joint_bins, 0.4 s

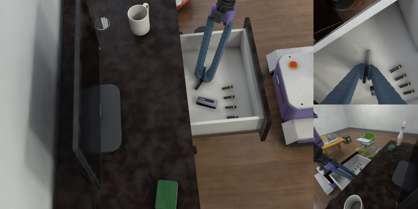R joints 7 79 112 -45 -32 -16, 670 78 492, 26 34 -90, -79 61 0, 8. Torso joints 209. Camera 828 1018 2018, 3 -47 -88, -100 7 -7

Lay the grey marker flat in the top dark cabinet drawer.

128 130 126 128 128 128 9 128
